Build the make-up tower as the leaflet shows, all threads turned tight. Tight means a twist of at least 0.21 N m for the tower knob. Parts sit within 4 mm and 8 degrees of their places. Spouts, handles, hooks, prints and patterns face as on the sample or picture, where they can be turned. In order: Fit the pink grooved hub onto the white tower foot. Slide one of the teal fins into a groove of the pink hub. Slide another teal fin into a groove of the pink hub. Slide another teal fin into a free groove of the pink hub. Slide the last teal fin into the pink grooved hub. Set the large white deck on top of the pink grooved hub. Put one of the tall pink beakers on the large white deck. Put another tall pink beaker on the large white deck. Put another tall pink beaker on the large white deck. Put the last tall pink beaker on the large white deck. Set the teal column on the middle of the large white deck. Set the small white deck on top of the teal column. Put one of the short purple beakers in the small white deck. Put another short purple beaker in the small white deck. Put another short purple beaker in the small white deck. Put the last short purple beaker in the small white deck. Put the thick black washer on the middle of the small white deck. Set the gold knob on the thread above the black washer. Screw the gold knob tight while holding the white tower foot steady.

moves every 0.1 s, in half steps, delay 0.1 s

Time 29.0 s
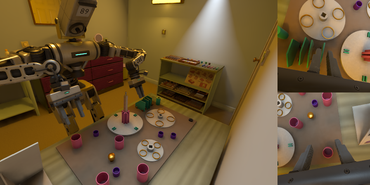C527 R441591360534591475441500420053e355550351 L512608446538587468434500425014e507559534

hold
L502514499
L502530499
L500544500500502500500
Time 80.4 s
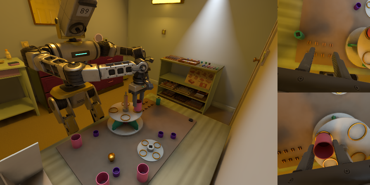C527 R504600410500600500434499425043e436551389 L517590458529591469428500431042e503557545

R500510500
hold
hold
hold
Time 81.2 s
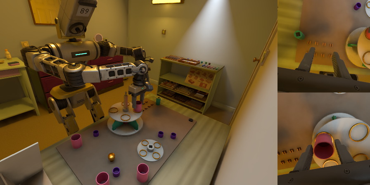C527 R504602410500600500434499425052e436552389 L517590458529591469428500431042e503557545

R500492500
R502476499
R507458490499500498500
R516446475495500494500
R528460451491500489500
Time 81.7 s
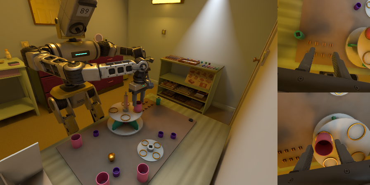C527 R505597409500600499434499425052e436550390 L517590458529591469428500431042e503557545

R536492422486500485500
R532518404485500484500
R521526396484500482500
R509526394484500482500e471512452
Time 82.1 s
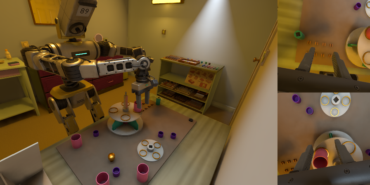C527 R512594394510599491434499425052e435547388 L517590458529591469428500431042e503557545

R502524395485500481500e463510445
R499524394487500483514
R498526396485500484500
R498526396485500484500
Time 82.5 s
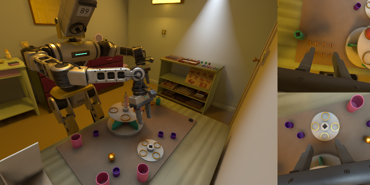C527 R513599371523595480434500425063e428549377 L517590458529591469428500431042e503557545

R498524396487500483500
R496524397487500483500
R496526400485500484500
R496530410486500485500
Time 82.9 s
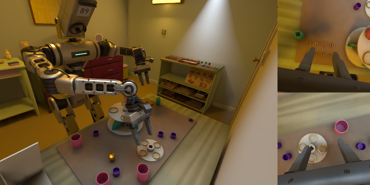C527 R512605348534589470434500425066e421554370 L517590458529591469428500431042e503557546

R498530426490500487500
R500528447493500490500
R501524472
R500520490498500497500
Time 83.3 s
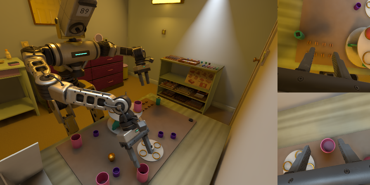C527 R512611331542583463434500425066e418558369 L517590458529591469428500431042e503557546

R500508497499500498500
hold
hold
hold
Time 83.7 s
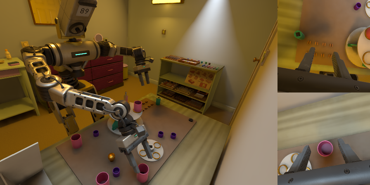C527 R511613330543582462434500425066e418560369 L517590458529591469428500431042e503557545

hold
R500512500
R500528500
R500542500
R500546500
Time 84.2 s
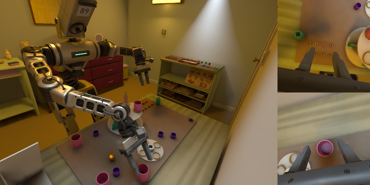C527 R512617330543582462434500425066e419561370 L517590458529591469428500431042e503557545

R500536500
R501524502
R500512500
hold
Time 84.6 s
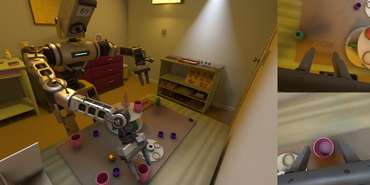C527 R512624330543582462434500425066e421565373 L517590458529591469428500431042e503557545

hold
R500500500500500500474
hold
hold
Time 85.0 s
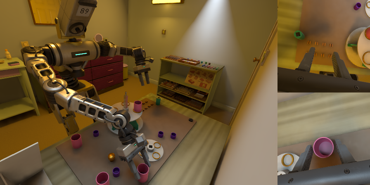C527 R512625330543582462434500425043e421565373 L517590458529591469428500431042e503557545

hold
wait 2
R499484506500498500500
R495470514500496500500
R489458529500490500500e467474460
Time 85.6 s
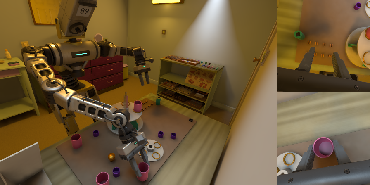C527 R512622331544582463435500424043e420565372 L517590458529591469428500431042e503557545

R484450548500482500500e456472453
R476446567501476502500
R473446579500470500500
R470448586500468500500
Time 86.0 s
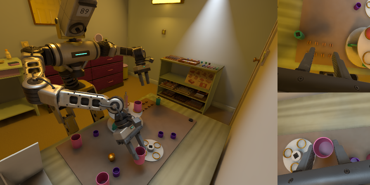C527 R507612343548582469447500415043e411559363 L517590458529591469428500431042e503557545

R468450590501468502500
R470452592501468502500
R470452592500466500500
R470450592502466499500
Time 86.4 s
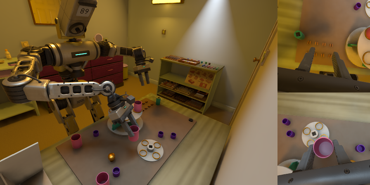C527 R501601362554582481468499405043e401555357 L517590458529591469428500431042e503557545

R470452592503466500500
R468458593501466502500
R468470590500468500500e491480495
R473496574500472500500e496492498
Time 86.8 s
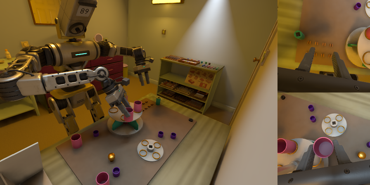C527 R494592382557582496493500400043e397552354 L517590458529591469428500431042e503557545

R481518555501478502500
R489528531501488502500
R497524512500494500500
R500514503
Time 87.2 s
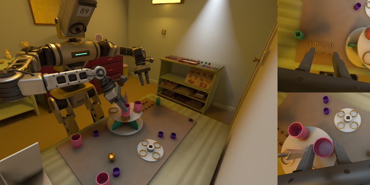C527 R490595392557582503506500400043e396552354 L517590458529591469428500431042e503557545

R500506500
hold
hold
R502508499
R502516499
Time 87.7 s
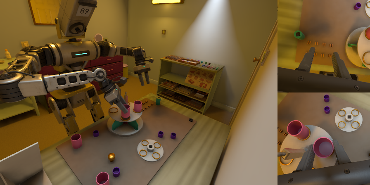C527 R490596392557582504507500400043e396553354 L517590458529591469428500431042e503557545

R500516500
R500512500
R500510500
R500510500
